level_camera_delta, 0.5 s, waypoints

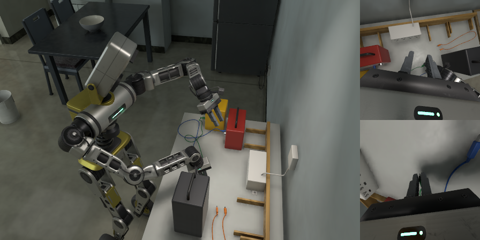R 89 1229 954, 31 94 12, -93 33 -16, 8. L 151 912 1019, 46 82 -34, -60 0 -80, 32. Base. Camera 1274, -2 66 75, 100 3 0

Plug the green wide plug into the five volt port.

R493486532511493476492 L469556538493507522500 B500500500
